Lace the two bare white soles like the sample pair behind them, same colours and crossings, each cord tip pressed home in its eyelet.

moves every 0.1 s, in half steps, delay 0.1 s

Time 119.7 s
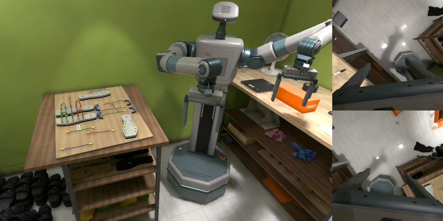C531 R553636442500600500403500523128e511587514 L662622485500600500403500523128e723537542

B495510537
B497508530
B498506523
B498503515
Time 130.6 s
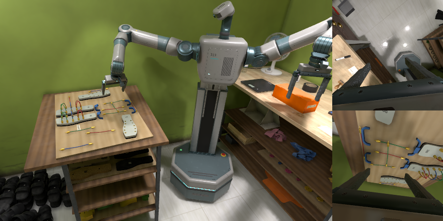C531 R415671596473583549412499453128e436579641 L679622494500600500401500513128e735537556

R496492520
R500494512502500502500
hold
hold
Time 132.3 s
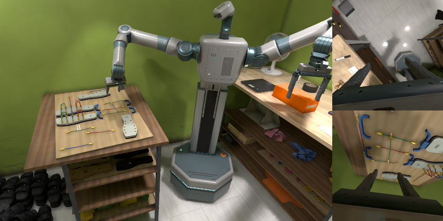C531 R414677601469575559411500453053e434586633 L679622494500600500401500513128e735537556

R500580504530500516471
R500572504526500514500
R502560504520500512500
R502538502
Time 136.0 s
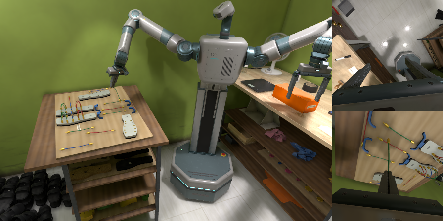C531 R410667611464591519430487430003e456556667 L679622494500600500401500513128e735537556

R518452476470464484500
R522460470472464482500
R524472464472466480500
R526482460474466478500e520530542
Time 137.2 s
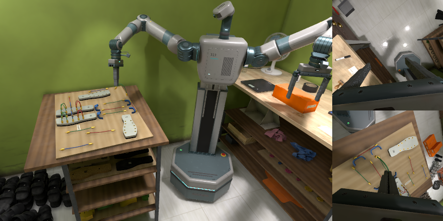C531 R425658588503594467479469407003e461571682 L679622494500600500401500513128e735537556

R542498434484456492500
R542498434484456492500
R540498434484456490500
R542498434486456490500
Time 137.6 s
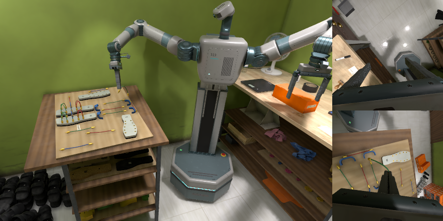C531 R432658576517591461502460408003e454579677 L679622494500600500401500513128e735537556

R540498434488456488500
R542498432490456488500
R540498432492456486500
R540498430492456486500
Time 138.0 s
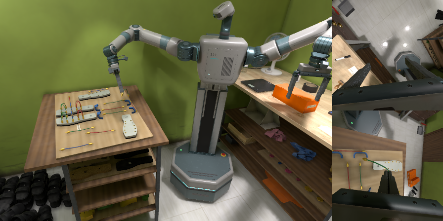C531 R439658564534586462523453415003e446586666 L679622494500600500401500513128e735537556

R540498430494456484500
R542498430494456484500
R542498430496456484500
R542498430498456484500
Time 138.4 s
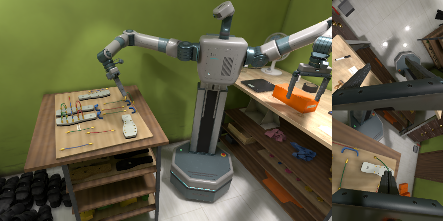C531 R446658552552580471540447425002e437592649 L679622494500600500401500513128e735537556

R540498430500456484500
R542498428502456484500
R544498422504458484500
R548498418506460486500
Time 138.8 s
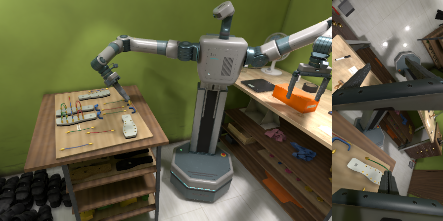C531 R452658539565575487553442438002e432598626 L679622494500600500401500513128e735537556

R548498422504470490500
R544498432502482496500
R530496456500492498500
hold
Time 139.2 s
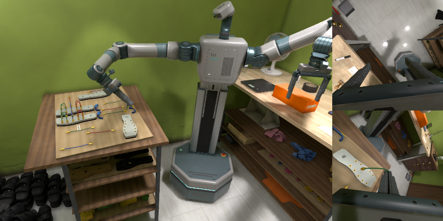C531 R460658525571571500560441446002e431602607 L679622493500600500401500513128e735537556

hold
R502498502
hold
hold
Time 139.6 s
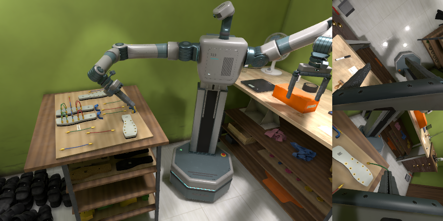C531 R461658524571570501560440447002e431602606 L679622494500600500401500513128e735537556

hold
hold
hold
hold
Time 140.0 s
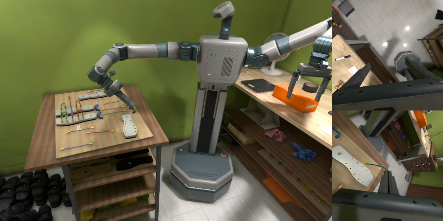C531 R461658524571570501560440447002e431602606 L679622494500600500401500513128e735537556

hold
hold
hold
hold
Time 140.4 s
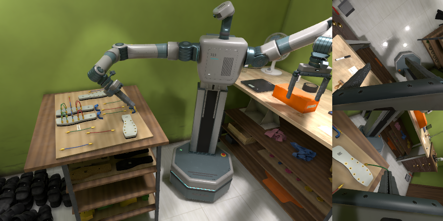C531 R461658524571570501560440446002e431602606 L679622494500600500401500513128e735537556

hold
hold
hold
hold
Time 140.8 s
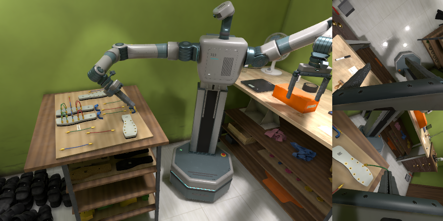C531 R461658524571570501560440446002e431602606 L679622494500600500401500513128e735537556

R502526502502500502500
R502552500506500504500
R502566500516500510500
R502560498526500516500
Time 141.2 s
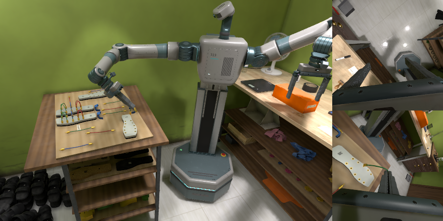C531 R461664524570571502560442445002e431604604 L679622494500600500401500513128e735537556

R504554498534500520500
R506552496538500522500e512510424
R504552496538500524500e516514422
R504550496538500524500e518514418
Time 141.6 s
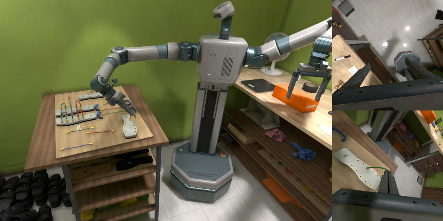C531 R462674523562576518566462435002e433607592 L679622494500600500401500513128e735537556

R504552498538500524500
R504552498538500524500
R504550498536498520500
R504550498530498518500
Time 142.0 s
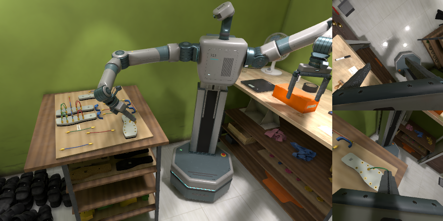C531 R462683522551578536569487429002e437610578 L679622494500600500401500513128e735538557

R502550500520500512500
R502544500
R500530502
hold
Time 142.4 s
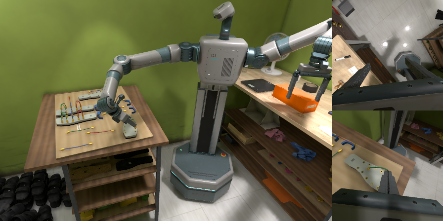C531 R462692521546576545570500428002e440614572 L679622493500600500401500513128e735538557

R502502502
hold
hold
hold
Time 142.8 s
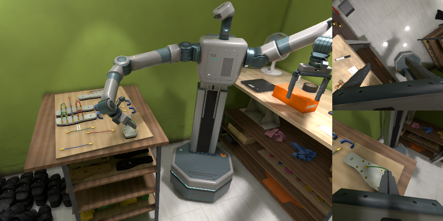C531 R462693522546577545570500428002e440614572 L679622494500600500401500513128e735538557

R500502500
R498506500
R498512500
R500514502
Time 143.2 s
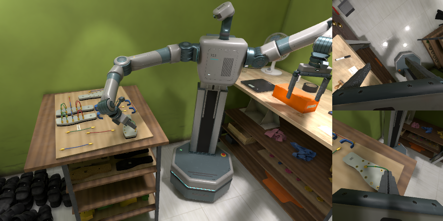C531 R462694521546577545570500428002e440615571 L679622494500600500401500513128e735538557

R502520504492500504500
R502524506486498508500
R502534506
R500540506492500506500
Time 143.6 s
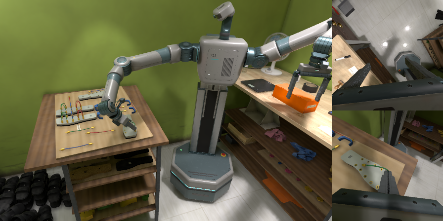C531 R462697522544579542570498429002e439615574 L680622494500600500401500513128e735538557

R500540504
R500532504
R500518504
R500508506
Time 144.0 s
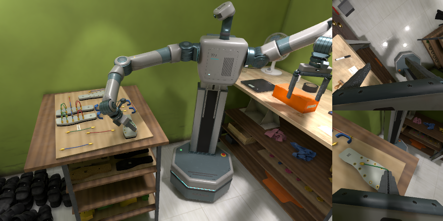C531 R462698521544580541570497429002e440616573 L680622494500600500401500513128e735538556

R500506506
hold
R502506504
hold
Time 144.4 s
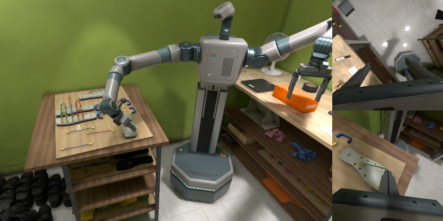C531 R462698522544580540570497429002e439615575 L680622494500600500401500513128e735538556

hold
hold
R500508504500500500516
hold
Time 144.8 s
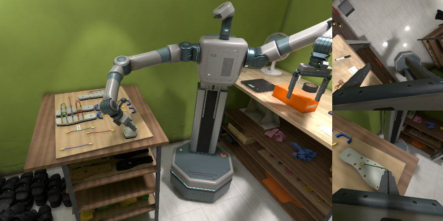C531 R462698522544580540570498429002e439615575 L680622494500600500401500513128e735538557

hold
R502500502498500502500
R500494500
R490476492e504490490
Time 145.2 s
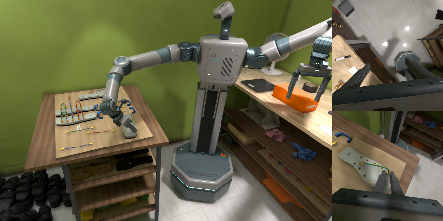C531 R462699522543581540570498429018e439616575 L679622494500600500401500513128e735538557

R480460484500502502500e506484480
R478454480506508508500e508480474
R480460484514516514500
R484466488518524522500
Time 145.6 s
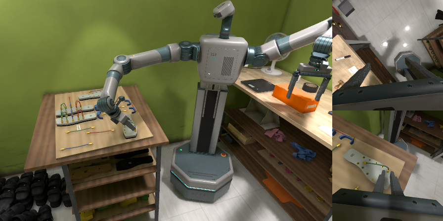C531 R458693519542581541567503426018e440612572 L679622494500600500401500513128e735537556

R486470492520528524500
R488474496520528526500
R490476496520528528500
R490476500520528528500
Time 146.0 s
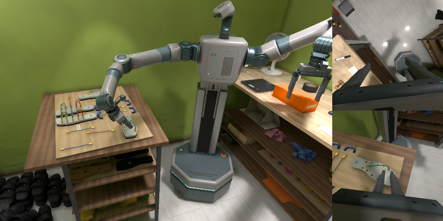C531 R456688517537582544552522417018e441610570 L679622494500600500401500513128e735537556

R490476502520528528500
R488480510520530528500
R490484518520530528500
R490488522518530528500
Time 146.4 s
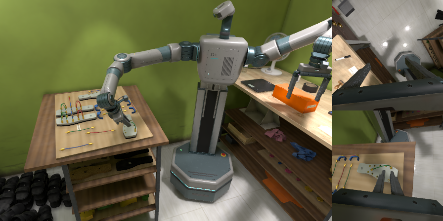C531 R454685518531582548531539413018e441608568 L679622494500600500401500513128e735537556

R490490526518528530500
R490492526516528530500e496486504
R492494526516528530500
R492494524516530530500
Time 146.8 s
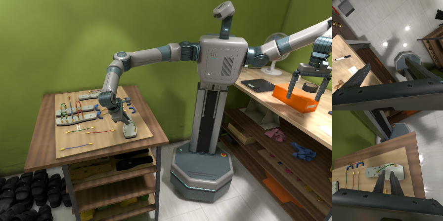C531 R452684522525582552507552415018e440606570 L679622494500600500401500513128e735538557

R492494526516530530500
R492496528516530530500
R492496526514528530500
R492498526512528530500
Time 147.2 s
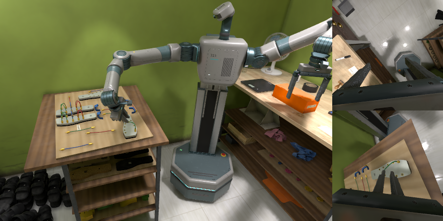C531 R450683527519581555482559421018e439605572 L679622494500600500401500513128e735538557

R492498524512526530500
R490500528510522526500
R490500528508518522500
R494500522
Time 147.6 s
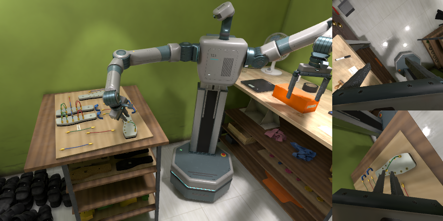C531 R449683531514580558461559429018e438605574 L679622494500600500401500513128e735538557

hold
hold
hold
R504524516504496504500
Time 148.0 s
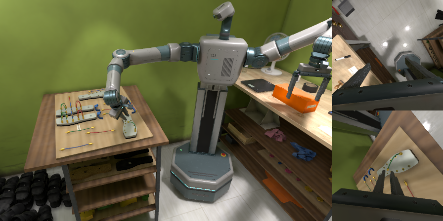C531 R448684532514580558458558430018e438605575 L679622494500600500401500513128e735538557

R506550532508494506500
R508564546508494506500e502520500
R506562548506494504500e500516506
R506548542
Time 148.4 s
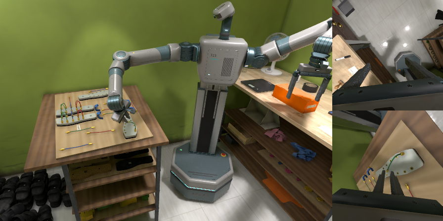C531 R449693538509578562459560431018e438608575 L679621494500600500401500513128e735537556

R504536532500498502500
hold
R502506508
hold
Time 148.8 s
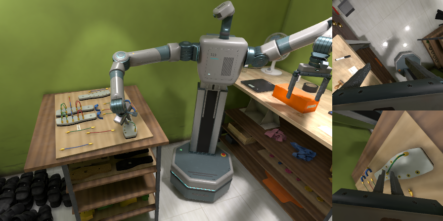C531 R449698542508578563459560431018e438609577 L679622494500600500401500513128e735537556

hold
R502498502500500500482
hold
hold
hold
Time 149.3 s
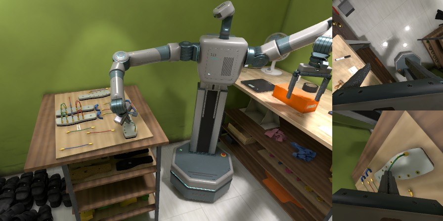C531 R450698542508578563459560431003e438609577 L679622494500600500401500513128e735537556

hold
hold
R500486498496498498500
R500474492492494494500
R498472488484490490500
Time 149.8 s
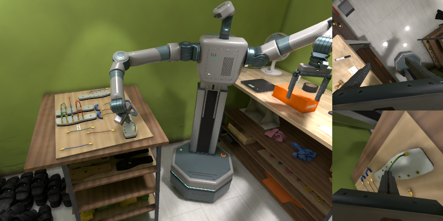C531 R449696542508579561461559429003e437608578 L679622494500600500401500513128e735537556

R498478486478484484500
R498486484474480480500
R498492482470478476500
R496494480470478474500
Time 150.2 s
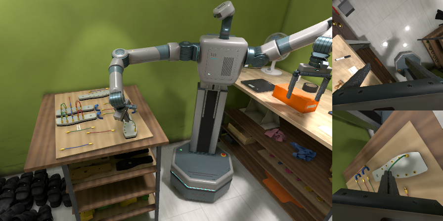C531 R449694539511586550476551418003e435606585 L679622494500600500401500513128e735537556

R496496482470478472500
R496496480472476472500
R496496480472476472500
R496496478474476470500
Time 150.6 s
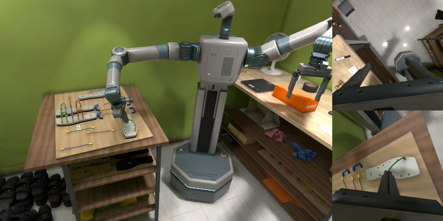C531 R448693535520591537496539408003e433605591 L679622494500600500401500513128e735537556

R494496480474478468500
R494496480476478468500
R494496480476478468500
R494496480478476468500
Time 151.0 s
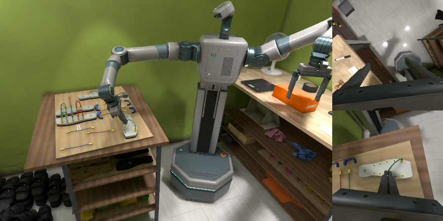C531 R447693531533590527515523404003e433606594 L679622494500600500401500513128e735537556

R494498480480476468500
R496498478482478468500
R496498482484480470500
R496498480488484476500
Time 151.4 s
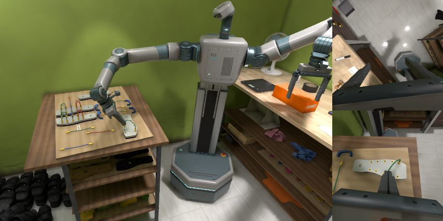C531 R445693527547585523531508405003e434608590 L679622494500600500401500513128e735537556

R498500482490488482500
R500500488
hold
hold
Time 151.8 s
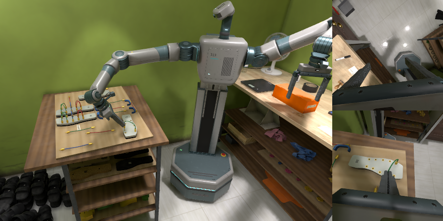C531 R445693525553582522537501407003e435610587 L679622494500600500401500513128e735537556

hold
R502502500e502498488
R502506500e502500484
R502512500
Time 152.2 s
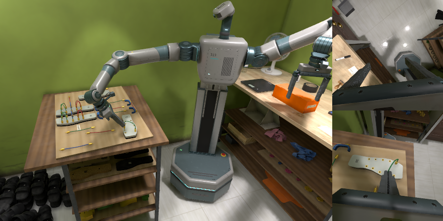C531 R445694525553582522537501407003e435610586 L679622494500600500401500513128e735537556

R500514502500500500500
R500520504500500498500
R500524502502500496500
R500532502
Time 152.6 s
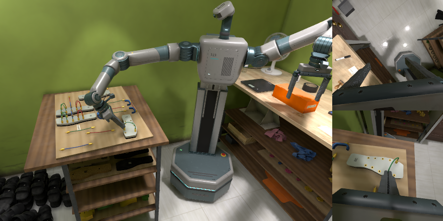C531 R445697525554581522537501407003e436611584 L679622494500600500401500513128e735537556

R500540502
R502538502
R500532502
R500520504
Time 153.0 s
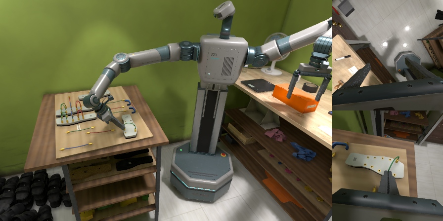C531 R445698524556579523537501407003e437613581 L680622494500600500401500513128e735537556

R500510504
R502506504
hold
R502506502498500502500
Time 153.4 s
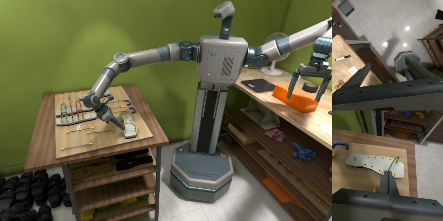C531 R445698524555580523537502407003e436613583 L679622494500600500401500513128e735537556

hold
hold
R502508502500500502515
hold
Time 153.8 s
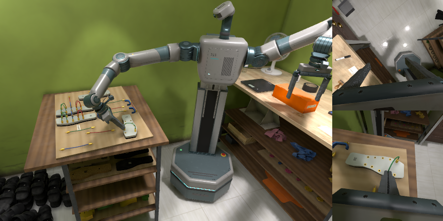C531 R445698524555580523537501407017e436613583 L680622494500600500401500513128e735537556

hold
hold
R498492504
R486476498
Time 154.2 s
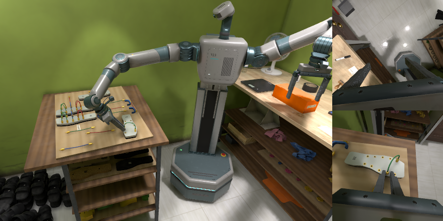C531 R445699525554581523537502407018e436613583 L679622494500600500401500513128e735537556

R468460492498500502500
R450450490494500510500
R438450492488500522500
R436460498484498532500
